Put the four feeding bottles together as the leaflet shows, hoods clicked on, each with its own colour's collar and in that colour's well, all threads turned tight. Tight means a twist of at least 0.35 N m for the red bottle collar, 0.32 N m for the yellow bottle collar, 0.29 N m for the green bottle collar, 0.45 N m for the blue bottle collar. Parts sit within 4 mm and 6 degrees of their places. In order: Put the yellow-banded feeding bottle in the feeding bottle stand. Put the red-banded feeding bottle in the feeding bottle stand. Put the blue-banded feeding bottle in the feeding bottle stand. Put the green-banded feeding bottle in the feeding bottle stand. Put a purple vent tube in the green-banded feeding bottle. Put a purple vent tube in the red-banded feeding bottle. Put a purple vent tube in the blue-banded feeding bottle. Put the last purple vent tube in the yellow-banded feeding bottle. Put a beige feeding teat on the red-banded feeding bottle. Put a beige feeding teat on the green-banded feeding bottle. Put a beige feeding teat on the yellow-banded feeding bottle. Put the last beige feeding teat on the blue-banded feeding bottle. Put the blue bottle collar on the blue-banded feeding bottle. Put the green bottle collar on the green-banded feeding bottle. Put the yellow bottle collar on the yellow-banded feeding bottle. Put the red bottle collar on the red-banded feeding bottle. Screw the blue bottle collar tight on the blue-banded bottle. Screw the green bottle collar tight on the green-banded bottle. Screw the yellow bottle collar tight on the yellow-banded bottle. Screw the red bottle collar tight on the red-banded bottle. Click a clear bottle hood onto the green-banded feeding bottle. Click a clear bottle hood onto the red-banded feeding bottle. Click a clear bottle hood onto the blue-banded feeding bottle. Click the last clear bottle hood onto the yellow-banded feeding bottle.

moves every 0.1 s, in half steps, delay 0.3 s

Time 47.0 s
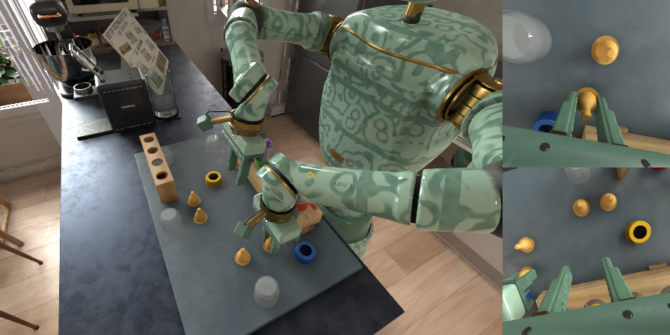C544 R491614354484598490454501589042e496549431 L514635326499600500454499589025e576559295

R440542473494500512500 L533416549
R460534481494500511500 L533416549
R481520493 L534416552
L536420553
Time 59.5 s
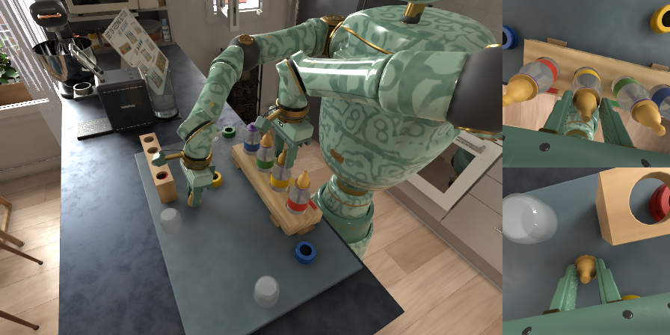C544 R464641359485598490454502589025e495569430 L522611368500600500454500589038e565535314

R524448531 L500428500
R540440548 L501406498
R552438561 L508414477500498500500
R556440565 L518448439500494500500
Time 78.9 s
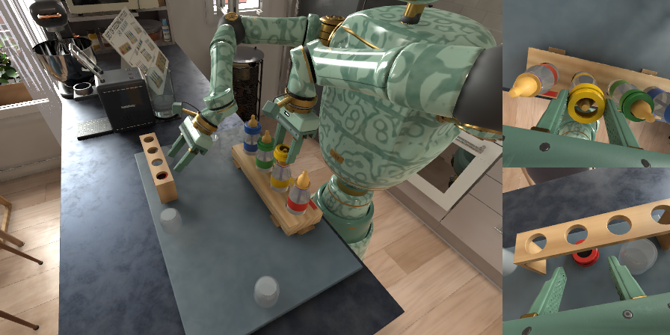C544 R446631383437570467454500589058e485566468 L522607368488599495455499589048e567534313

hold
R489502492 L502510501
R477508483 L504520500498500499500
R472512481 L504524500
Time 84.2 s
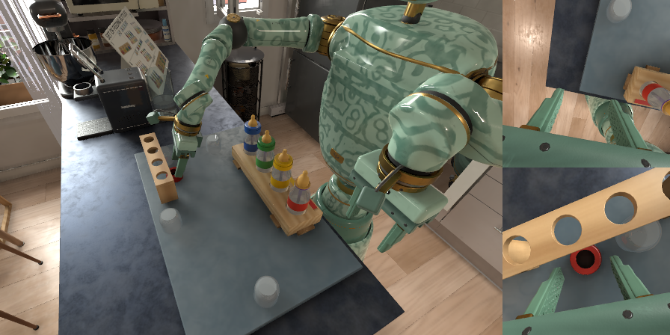C544 R449635383469594489468501595064e486564455 L550595308499600500454499589061e619546285

R488512496 L502498501
R493508496
R496504498
hold
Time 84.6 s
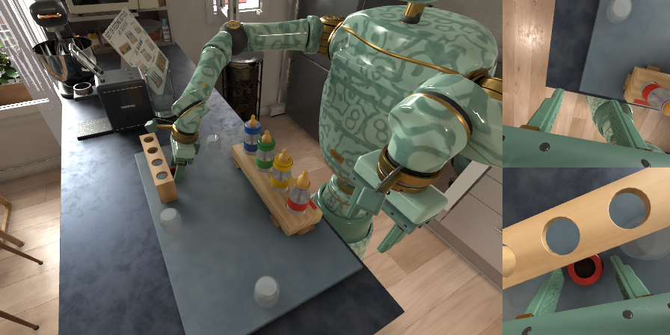C544 R446640382469594489468500595064e486567453 L550595308499600500454499589061e619546285

hold
R500498500500500500471
hold
hold
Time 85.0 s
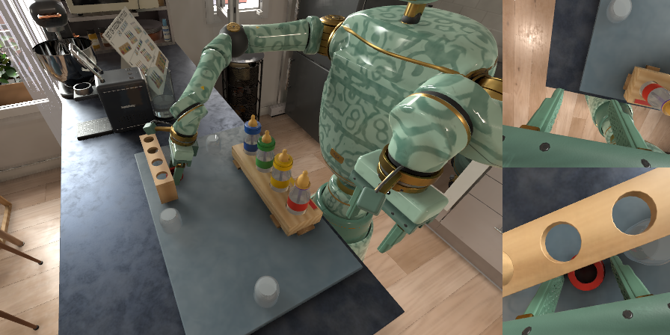C544 R445641382469594489468500595064e487568452 L550595308499600500454499589061e619546285

hold
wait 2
R514488507
R525478513
R529472518
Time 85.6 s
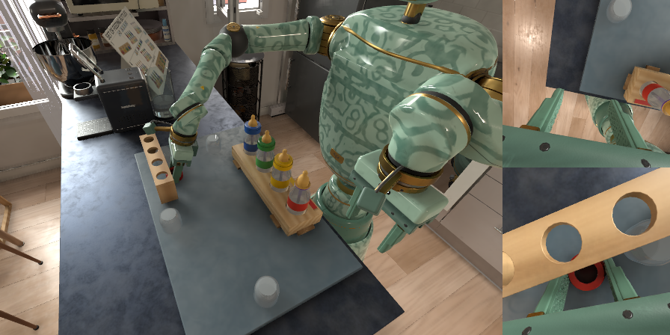C544 R445641382469594489468500595048e487568452 L550595308499600500454499589061e619546285

R530472516
R531464505
R534454491501500498500
R551446475502500496500
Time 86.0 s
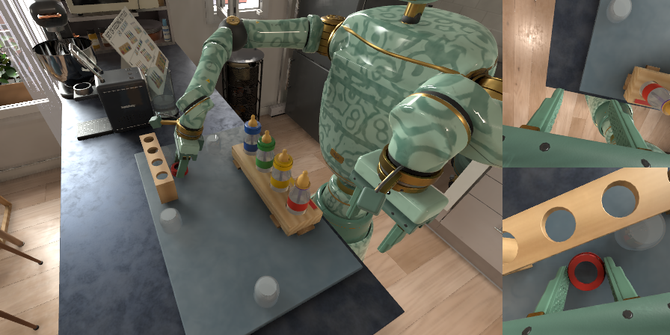C544 R450637384469594489468501595048e486565456 L550595308499600500454499589061e619546285

R571444467502500496500
R583446462502500496500
R586450461500500496500
R587450460501500494500
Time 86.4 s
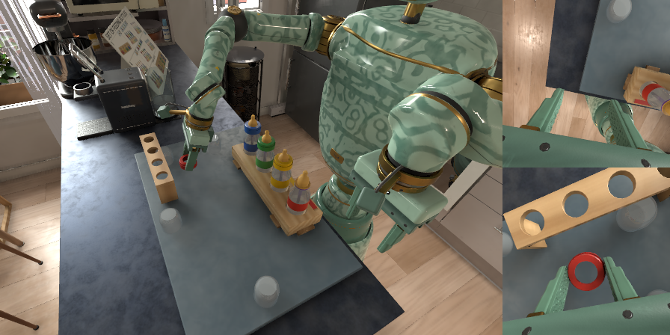C544 R459627381470595489468501595048e486559457 L550595308499600500454499589061e619546285

R588452460
R589452459502500496500
R587452460502500496500
R587452460501500494500
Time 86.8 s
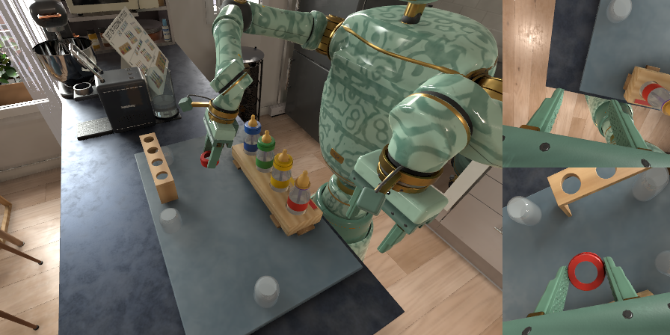C544 R476617373472596490468501595048e489551450 L550595308499600500454499589061e619546285

R588452460
R588452460500500496500
R586452461502500496500
R587452460502500496500
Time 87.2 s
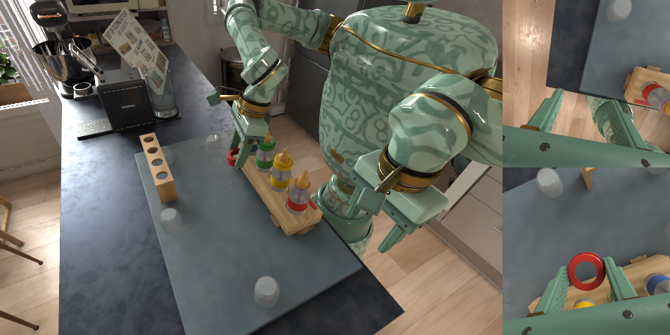C544 R495607365475596491468501595048e493544441 L550595308499600500454499589061e619546285

R587456460500500496500
R589462459500500496500
R588478460500498496500
R570520469
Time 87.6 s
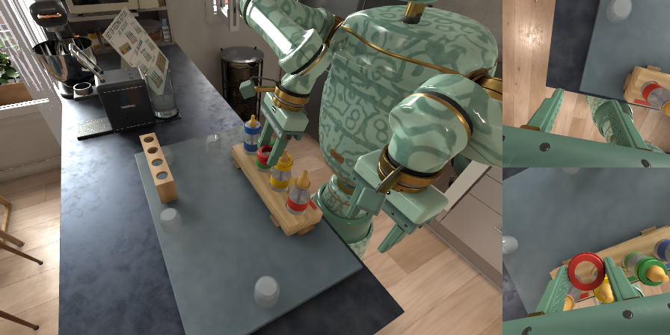C544 R513597357477597492468500595048e501538430 L550595308499600500454499589061e619546285

R546556481e511540463
R522566493
R507552499
R502528501
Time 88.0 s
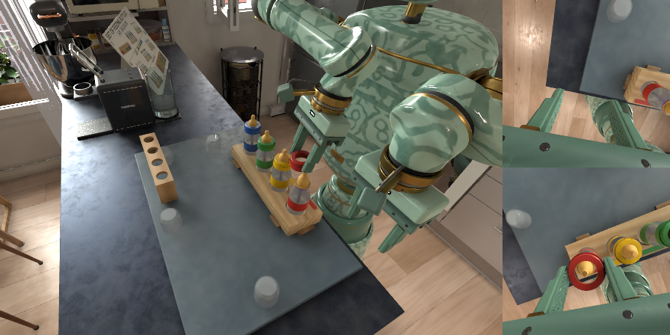C544 R529597349480598493467500595048e510536419 L550595308499600500454499589061e619546285

R501510503
hold
R499500502501500498500
hold
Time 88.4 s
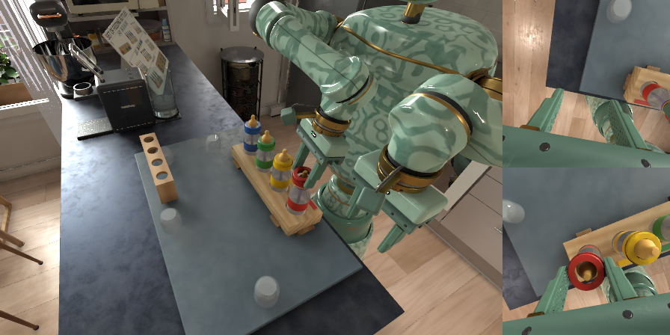C544 R531606349480598492467501595048e509543416 L550595308499600500454499589061e619546285

R500498500
R500500500
R502508501
R502516501
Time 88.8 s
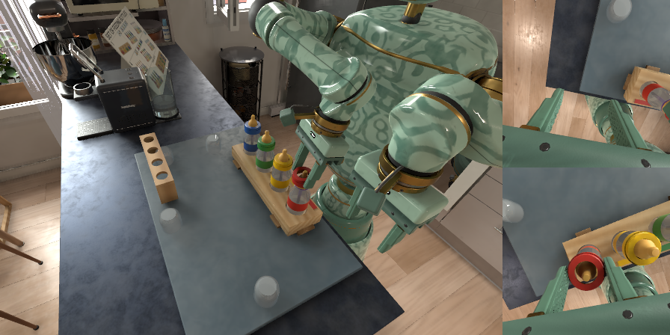C544 R530606349481598492467501595048e509543416 L550595308499600500454499589061e619546285

R502520501
R502516501
R504510502
R505506503499500502500
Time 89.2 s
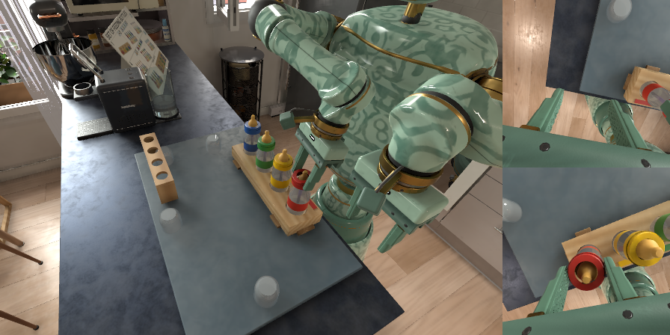C544 R530608349481598493467501595048e509544416 L550595308499600500454499589061e619546285

R504502502496500512500
R501502503493500521500
R501506503494500520500
R502508501496500512500
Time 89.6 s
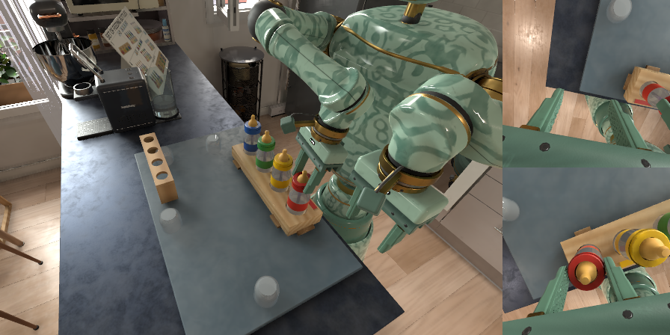C544 R531610349480598492467501595048e509546416 L550595308499600500454499589061e619546285

hold
hold
hold
hold
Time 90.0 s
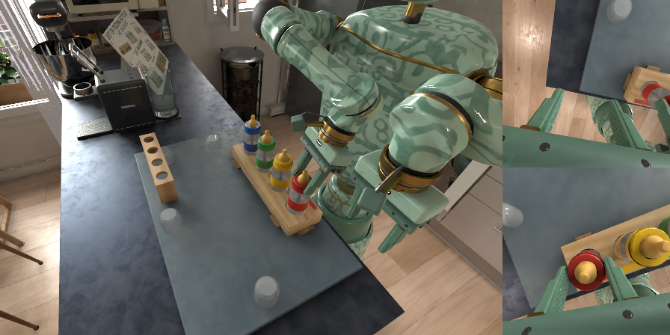C544 R531612349469594489468501595048e511544414 L550595308499600500454499589061e619546285

R500500500500500500513
hold
hold
hold
R500496500
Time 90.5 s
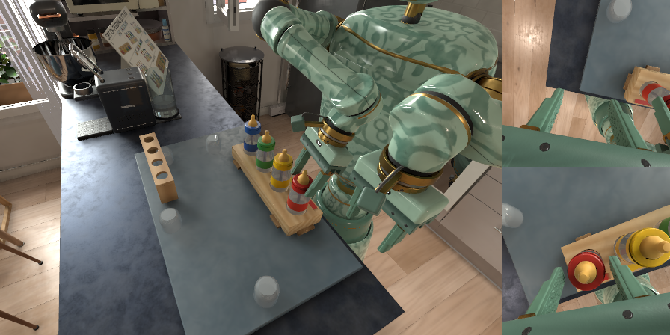C544 R531612349469594489468500595061e511544414 L550595308499600500454499589061e619546285

R500474500
R499448502
R494426512501500498500
R485418528502498496500
R472434553505496491500e468468558
R458458575506494488500e448484579
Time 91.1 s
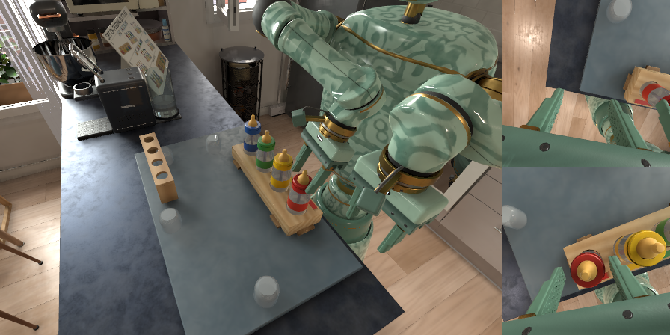C544 R531607349469594489468501595061e512541415 L550595308499600500454499589061e619546285

R450484587507494483500e439498590
R449496593507494483500e441508596
R451504594508494484500
R449506593508492484500
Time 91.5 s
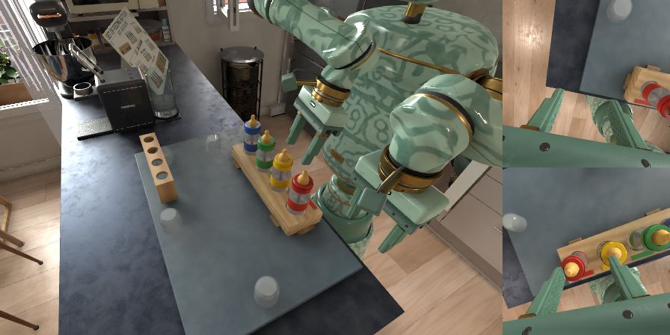C544 R526593359474596490465500594061e506534427 L550595308499600500454499589061e619546285

R449506593508492484500
R449504593508494484500
R450504591508494484500
R454504584507494486500
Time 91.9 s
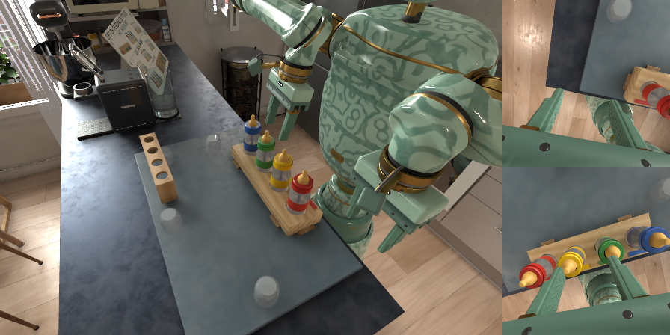C544 R515593377485599493460501592061e495536447 L550595308499600500454499589061e619546285

R464504569506494488500
R474504550506496492500
R486502527
hold
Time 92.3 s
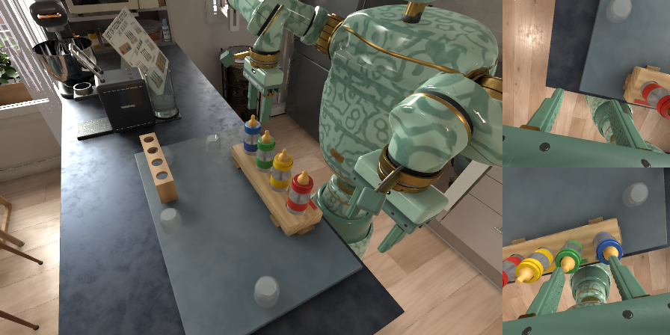C544 R505594396496600496455501589061e490538467 L550595308499600500454499589061e619546285

hold
hold
B499501500
B492503500
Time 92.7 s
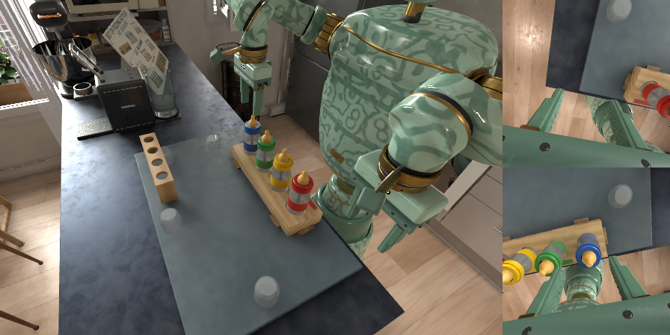C544 R501594402500600499454501589061e490539474 L550595308499600500454499589061e619546285

B478506499
R508498502500500500500 B464509499
B453513499
R507496504 B448514499
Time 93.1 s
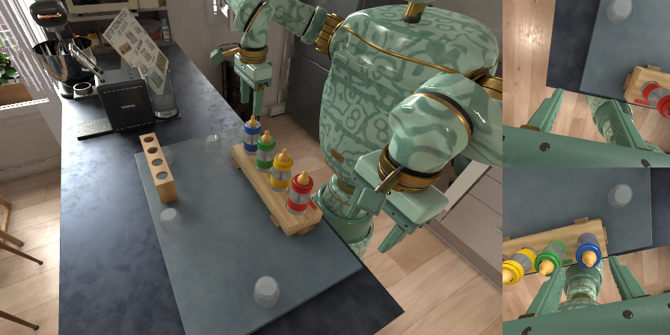C544 R501595402500600499454501589061e492539474 L550595308499600500454499589061e620546285

B449514499
B457512499
B468509499
B483504500
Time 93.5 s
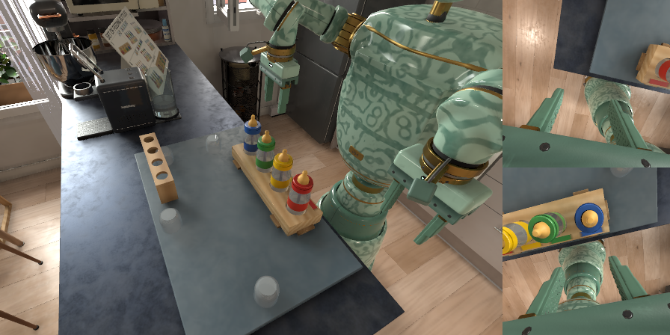C544 R520595407500600499454501589061e510539478 L569595313499600500454499589061e638546289

hold
hold
hold
hold
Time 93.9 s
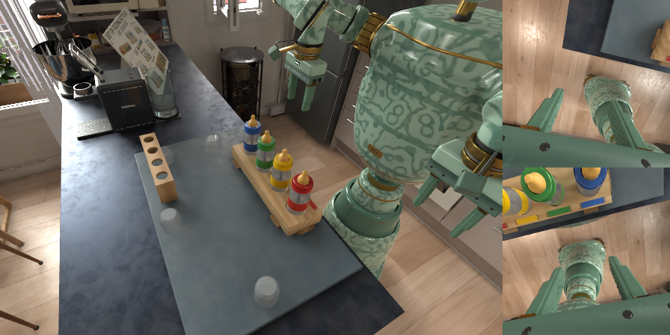C544 R535594410499600499454500589061e524539481 L583594316498600500454499589061e651546292

L488498523497502510500
L463502546494504517500
L442504569492506525500
L433502582489506530500
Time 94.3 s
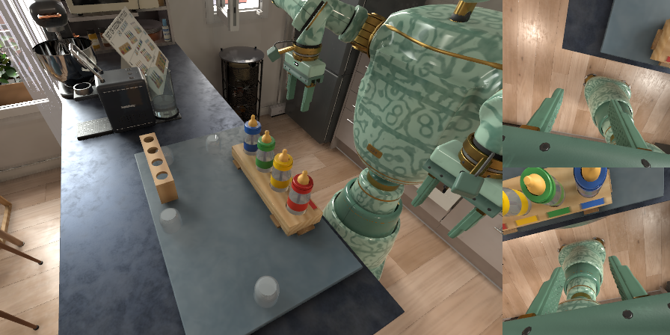C544 R534595410500600499454501589061e524539481 L582595316499600500454499589061e651546292

L432500589489508535500
L430500592489508535503
L428502591491508536500
R496500500500502500500 L427502593491508536500
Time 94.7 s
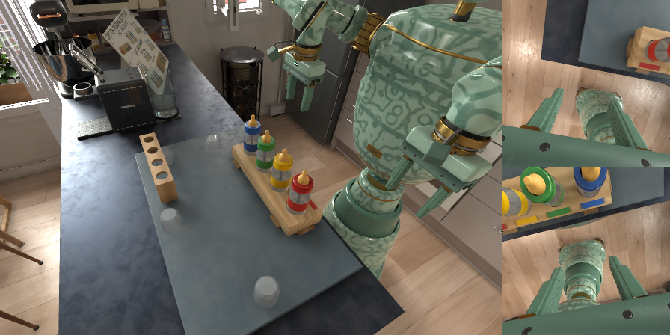C544 R534595410500600499454501589061e524539481 L572595328483598494458498591061e643544293

R479498496500512500500 L430498592489508535500
R459496492500524500507 L429498594489508535500
R442504490500532500500 L429498594491508536500
R437514487499536502500 L430498592490508537500
